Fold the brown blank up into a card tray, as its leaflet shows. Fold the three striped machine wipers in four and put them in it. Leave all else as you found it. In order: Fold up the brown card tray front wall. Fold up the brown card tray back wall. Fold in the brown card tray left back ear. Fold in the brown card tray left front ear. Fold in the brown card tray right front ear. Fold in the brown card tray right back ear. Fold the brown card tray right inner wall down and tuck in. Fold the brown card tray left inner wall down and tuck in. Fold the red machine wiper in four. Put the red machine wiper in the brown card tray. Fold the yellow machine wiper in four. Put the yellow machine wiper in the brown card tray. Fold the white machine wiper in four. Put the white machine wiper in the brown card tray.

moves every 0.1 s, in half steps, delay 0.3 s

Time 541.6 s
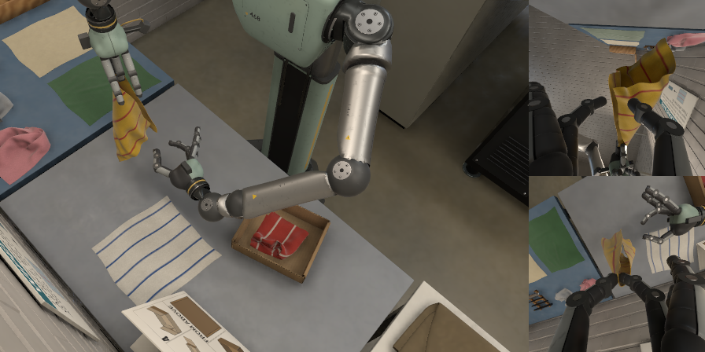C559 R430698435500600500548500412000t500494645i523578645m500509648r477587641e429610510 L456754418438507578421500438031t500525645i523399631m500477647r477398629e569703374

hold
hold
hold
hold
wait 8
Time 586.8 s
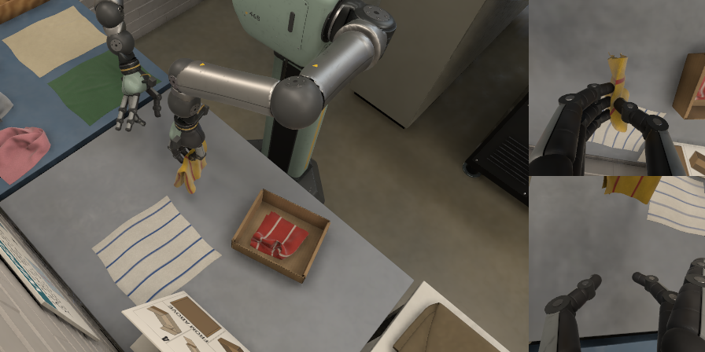C559 R435772459530582451443474422045t500468645i523601630m500530646r477603629e407676561 L474756414500600500585500448000t500504643i523487646m500487648r477487646e534655383

L532500467500496500500
L531500468500496500500
L528498468e529496488
L528498468500498500500e531492488
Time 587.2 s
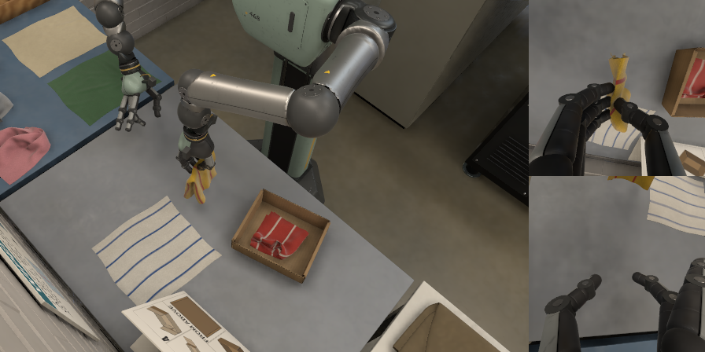C559 R435772459530582451443474422045t500468645i523601630m500530646r477603629e407676561 L480757406500600499587500451000t500504643i523487646m500487648r477487646e542655378

L526500469500496500500
L525500473
L523500474500498500500
L521500475500498500500
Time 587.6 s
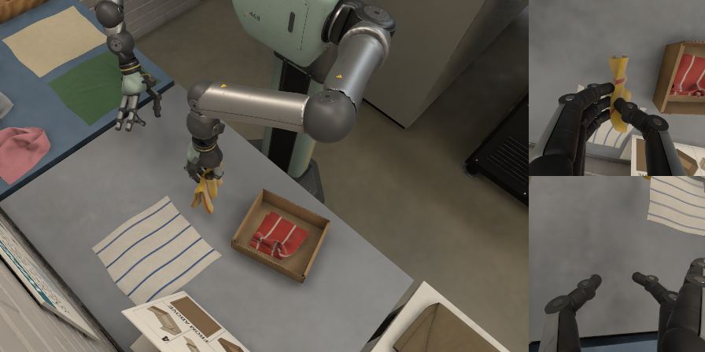C559 R435773459530582451443474422045t500468645i523601630m500530646r477603629e407677561 L486757399500600499588500453000t500504643i523487646m500487648r477487646e549655375

L520500480
L516500482500498500500
L513500487
L508498494
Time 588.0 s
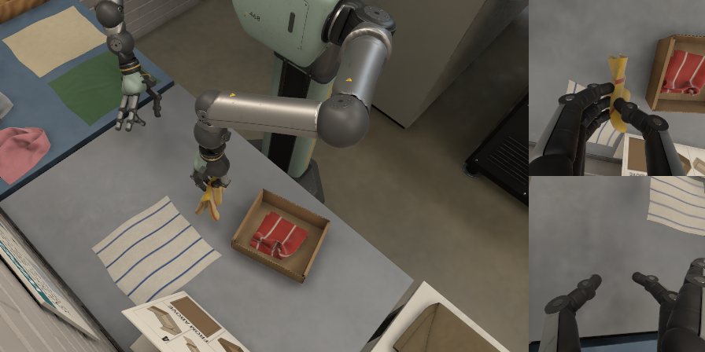C559 R435772459530582451443474422045t500468645i523601630m500530646r477603629e407677561 L490757394500600500589500454000t500504643i523487646m500487648r477487646e555655373

hold
L503498500
hold
hold
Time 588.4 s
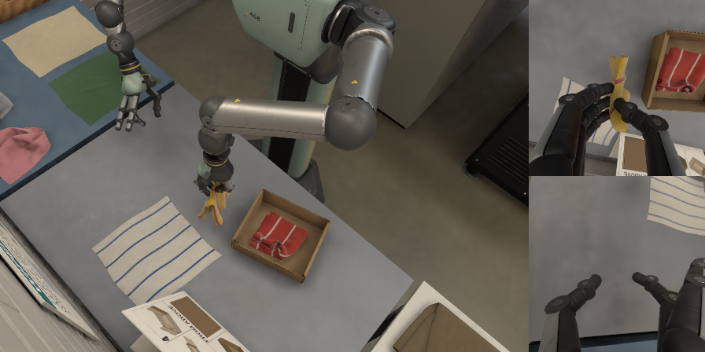C559 R435772459530582451443474422045t500468645i523601630m500530646r477603629e407677561 L493757391500600500589500455000t500504643i523487646m500487648r477487646e557655372

L504504492
L505510483
L508512481
L511512481
L512512483
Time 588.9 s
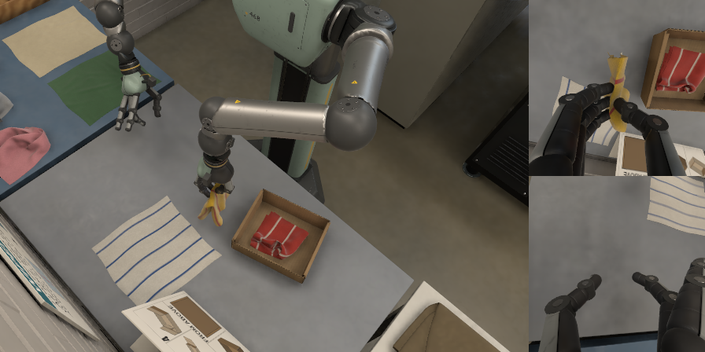C559 R435772459530582451443474422045t500468645i523601630m500530646r477603629e407677561 L493758389500600500589500455000t500504643i523487646m500487648r477487646e558655372

L514512482
L516512482501498502500
L522514485
L527514492e515504496
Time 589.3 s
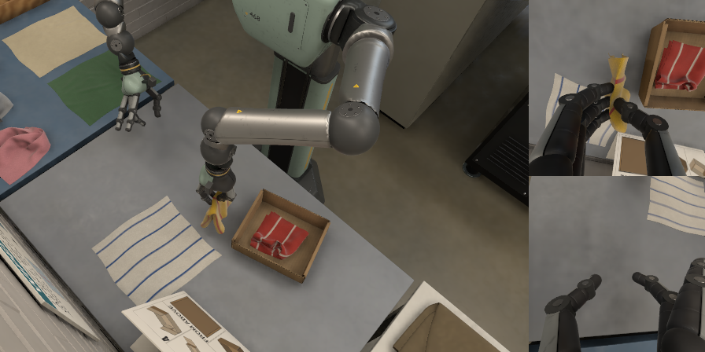C559 R435772459530582451443474422045t500468645i523601630m500530646r477603629e407677561 L494761385500600500589500455000t500504643i523487646m500487648r477487646e559657371

L532512495
L534508498
L537506504
L539502510
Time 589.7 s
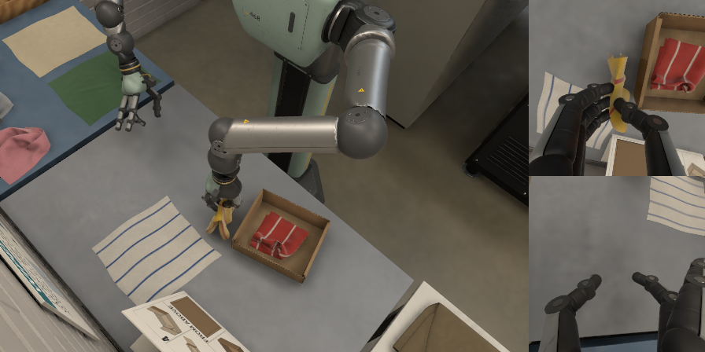C559 R435772459530582451443474422045t500468645i523601630m500530646r477603629e407676561 L499764383500600500590500456000t500504643i523487646m500487648r477487646e563659370

L541500516
L539500517
L538500516
L536500507
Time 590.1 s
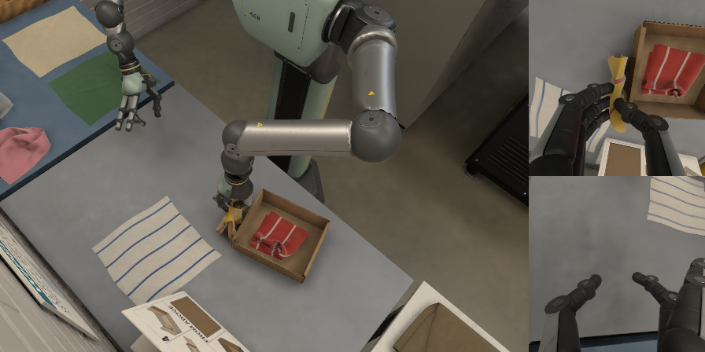C559 R435772459530582451443474422045t500468645i523601630m500530646r477603629e407676561 L506765384499600500590501456000t500504643i523487646m500487648r477487646e570659369

L533500497
L533500487
L534500481e527494502
L535502480
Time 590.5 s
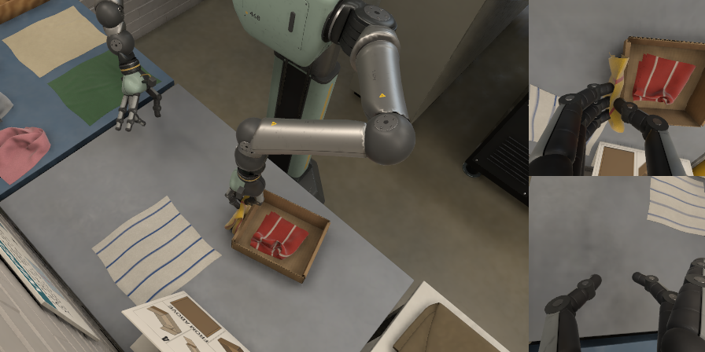C559 R435772459530582451443474422045t500468645i523601630m500530646r477603629e407676560 L514766386499600500590501456000t500504643i523487646m500487648r477487646e577660368

L534502481
L533506484
L532510485
L529512488
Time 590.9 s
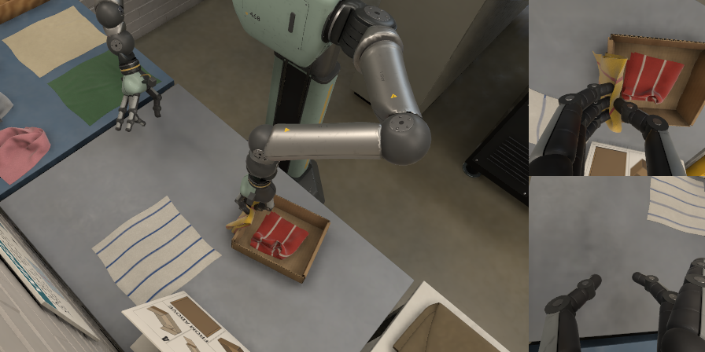C559 R436772459530582451443474422045t500468645i523601630m500530646r477603629e407677561 L520766383500600500590500456000t500504643i523487646m500487648r477487646e584659368

L525514490499500498500
L522516493
L519516492
L517516492
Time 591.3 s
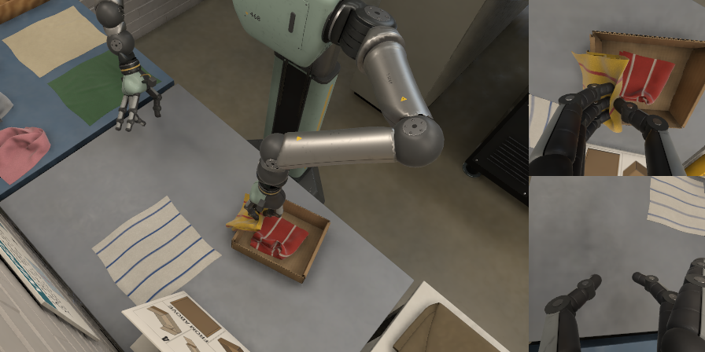C559 R436772459530582451443474422045t500468645i523601630m500530646r477603629e407677561 L527768379500600500590500456000t500504643i523487646m500487648r477487646e591661369

L515518493
L512518496e512522499
L510516497e514526499
L507508499
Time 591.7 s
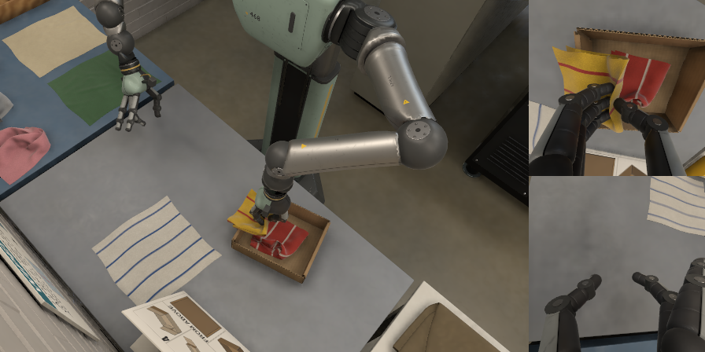C559 R436772459530582451443474422045t500468645i523601630m500530646r477603629e407677561 L531772377500600500590500456000t500504643i523487646m500487648r477487646e594663369

hold
L501498502
hold
hold
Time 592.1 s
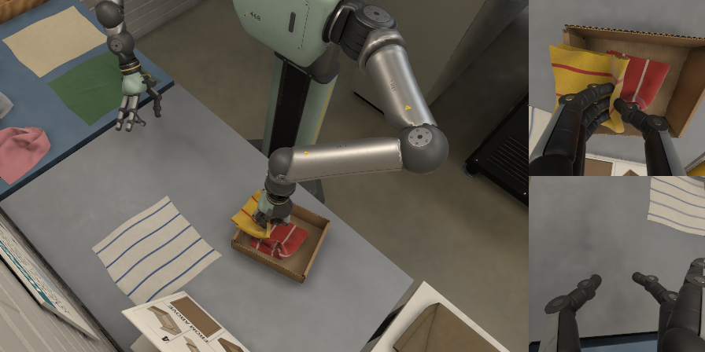C559 R436772459530582451443474422045t500468645i523601630m500530646r477603629e407676560 L532775376500600500590500456000t500504643i523487646m500487648r477487646e596667369

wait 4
L500504500
L501510502
L503514500
L504516499
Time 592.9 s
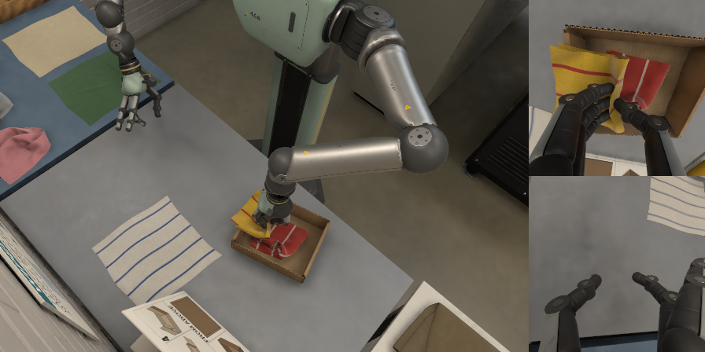C559 R436772459530582451443474422045t500468645i523601630m500530646r477603629e407676560 L532775376500600500590500456000t500504643i523487646m500487648r477487646e596667369

L506518498
L509518498501502502500
L510518497
L510518497
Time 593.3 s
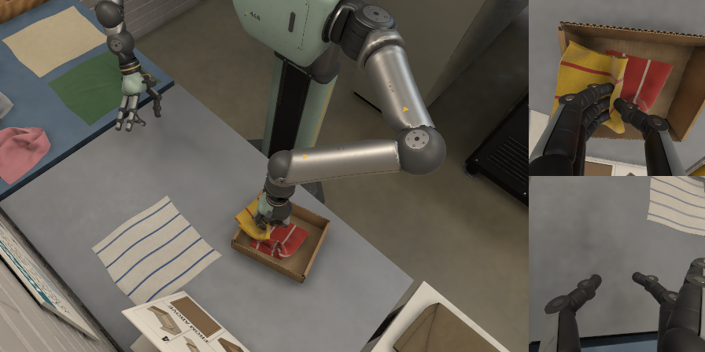C559 R436772459530582451443474422045t500468645i523601630m500530646r477603629e407676560 L532778376500600500590500456000t500504643i523487646m500487648r477487646e595668369

L512520496
L513520494
L518518494
L519514492
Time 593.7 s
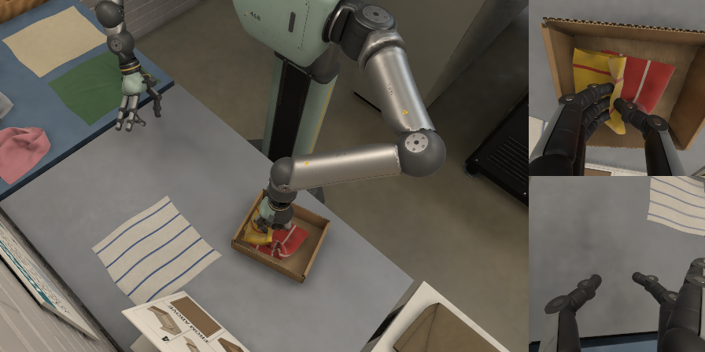C559 R436772459530582451443474422045t500468645i523601630m500530646r477603629e407676560 L534782375500600500589500455000t500504643i523487646m500487648r477487646e596671369

L519510492
L521506491
L521504491e519512505
L521504491e522512505
